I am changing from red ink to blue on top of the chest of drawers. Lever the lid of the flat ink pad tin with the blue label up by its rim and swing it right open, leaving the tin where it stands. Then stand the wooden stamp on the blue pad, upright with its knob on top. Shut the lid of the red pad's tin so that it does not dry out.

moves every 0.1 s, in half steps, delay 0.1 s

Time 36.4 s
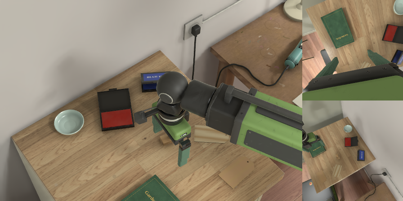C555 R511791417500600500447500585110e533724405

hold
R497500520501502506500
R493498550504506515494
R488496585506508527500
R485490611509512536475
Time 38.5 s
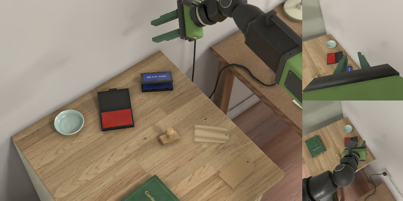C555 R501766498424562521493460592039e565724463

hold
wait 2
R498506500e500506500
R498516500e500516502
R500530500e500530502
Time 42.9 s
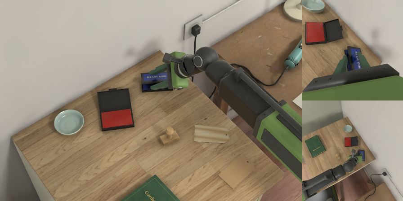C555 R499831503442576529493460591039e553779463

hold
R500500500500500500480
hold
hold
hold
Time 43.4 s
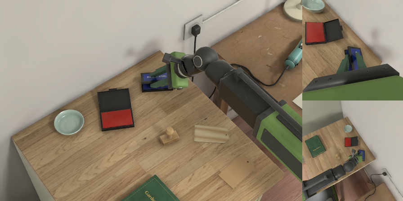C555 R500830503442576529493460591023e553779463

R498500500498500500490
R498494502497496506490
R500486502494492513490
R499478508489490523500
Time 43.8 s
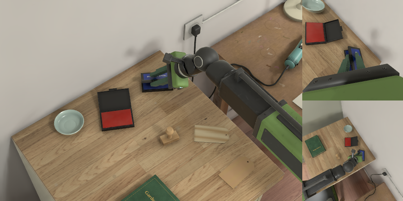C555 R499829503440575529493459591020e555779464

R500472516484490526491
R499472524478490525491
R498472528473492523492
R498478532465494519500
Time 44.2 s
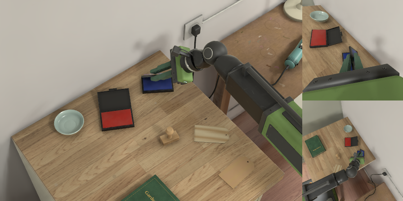C555 R500825505428567519493465594011e561780473

R497482536462496515500
R497488536458496510497
R497492534457498506500
R498496530455500502500
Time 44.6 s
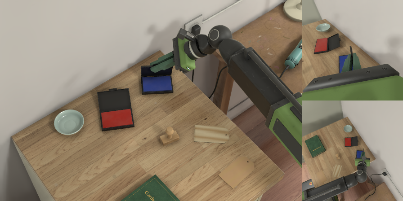C555 R499822511423564503492486599006e563779489

R498500526456500498500
R499502520460500495500
R498504516469500494500
R499502510480500495500
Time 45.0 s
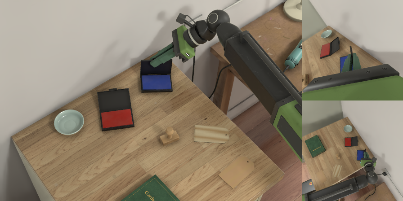C555 R499822515424563487492511599006e561779503

hold
hold
hold
R500500500500500500510
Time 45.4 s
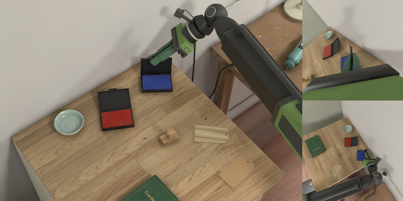C555 R499822516425564483493518598006e560779505

hold
hold
hold
R500498500500500502500
R501478506500502512500
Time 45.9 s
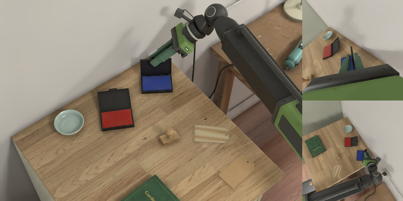C555 R499822516425564483493518598016e560779505

R505460511499504522500
R506462517499504520500
R506480517
R504498513500500502500
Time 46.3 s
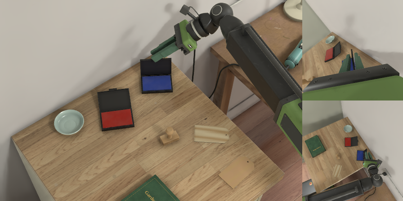C555 R500817519419556484493517598016e565779506

R503506508500498498500
R501508510508498497500
R498508516518500498500
R497510524528500500500
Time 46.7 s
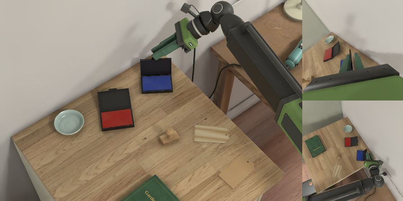C555 R500818521419558487492511599016e564779507

R498512528536500499500
R498516532541500496500
R498518532544500492500
R498524532542502488500
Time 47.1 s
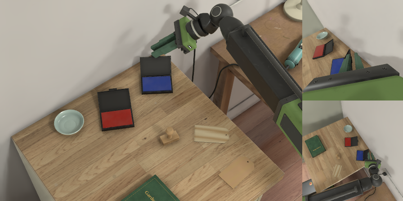C555 R500820526421561499492491599016e563779504

R496528530539504483500
R496534526536506477500
R497538522532510472500
R498542518527512467500
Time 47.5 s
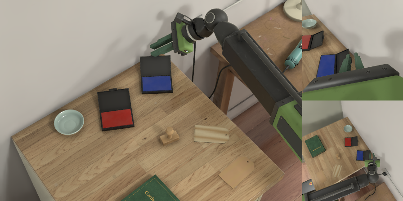C555 R499826531431570517492470595016e558779498

R498542514521514467500
R499540510515512468500
R499532506510510473500
R499522504505508480500
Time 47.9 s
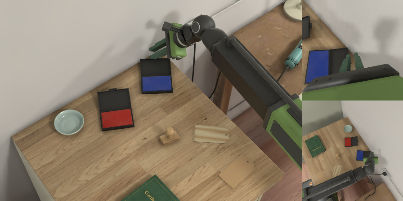C555 R499832532444579527492463593016e549779493

hold
hold
R500500500500500500500
hold
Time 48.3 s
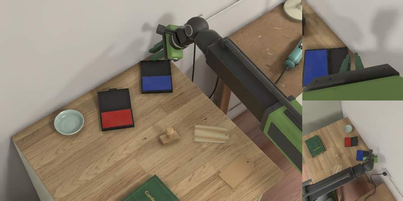C555 R499833533448581528493463592016e547779493

R500500500
R500496500
R500484500e500484498
R500468500e500468498
R500456500e500456498
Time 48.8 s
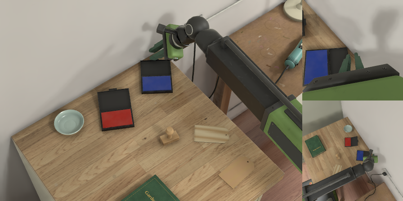C555 R499831533448581528493463592016e547777493

R500458500e500458498
R500472500e500472498
hold
hold
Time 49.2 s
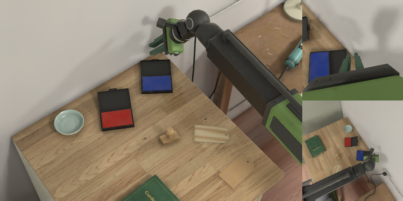C555 R499826533448581528493463592016e547772493

hold
R507492467499498508500
R513484431496494514500
R526484397492490515500
R536490382486488512513
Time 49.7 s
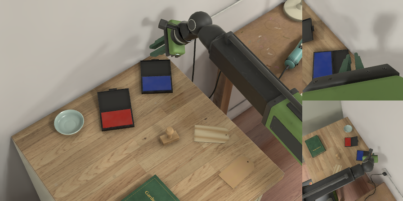C555 R500824526444578526493463593016e552772485

R541498376483488508500
R543500375481488505519
R544502371479488503500
R546502371480488501506
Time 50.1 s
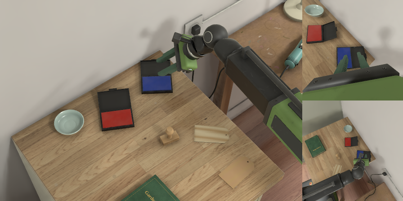C555 R508824503438577514487473595041e563772472

R546504371480488499500
R546504371480488499500
R544504371478486497500
R544504371478486497500
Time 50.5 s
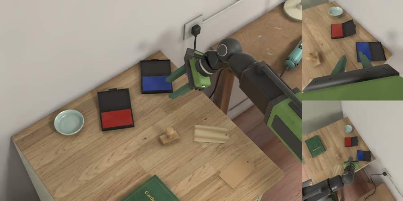C555 R515824484437578503482482597047e571772459

R544504371478486495500
R540504372480488495500
R517506387483488494500
R494506408485490492500
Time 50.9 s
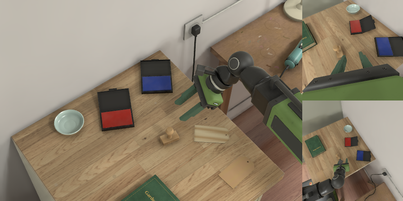C555 R522825462439579490475493597047e576772447

R486506444
R490504472
hold
hold
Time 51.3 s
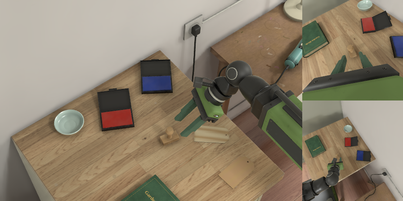C555 R521825453442580484472499596047e574772443

hold
R484508496501500494500
R471516490504500488500
R457520486504500486500
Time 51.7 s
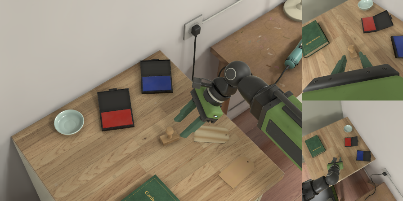C555 R519827452445582484471500596047e571772443

R456516486504500488500
R459510488501500492500
R467508489501500494500
R479504493
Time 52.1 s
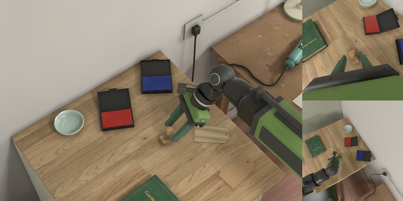C555 R512829450450585485471500596047e562772441

R488502496
hold
R498500500500500500470
R500500500
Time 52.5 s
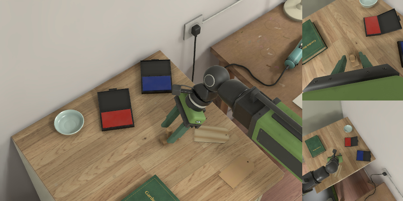C555 R511829450450586485471500596042e560772441

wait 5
R500500500500500500490
hold
hold
hold
hold
R500496500
R500486500e500488498
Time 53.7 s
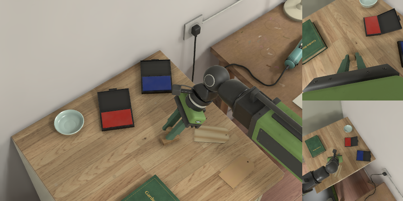C555 R511829450451586485471500596023e560772441

R500478500e500478498
R500478500e500478498
hold
hold
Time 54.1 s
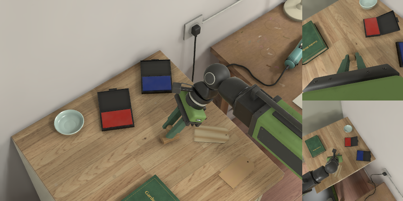C555 R511826450451586485471500596023e560768441

hold
hold
R497486506499500510500
R493474519495500520500
R486470557495506522500
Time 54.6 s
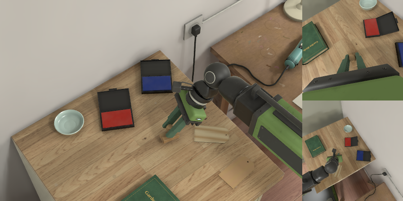C555 R510825450448584485471500596023e562768442

R481476594496512518500
R476486620497516510500
R474492632499518504500
R474496634500518502500
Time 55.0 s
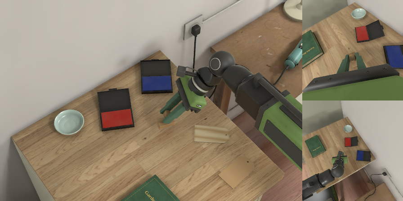C555 R507821468440579486479500598023e562768457

R476498634502520502500
R476498630502520502500
R479498622502518502500
R480500604502516500500
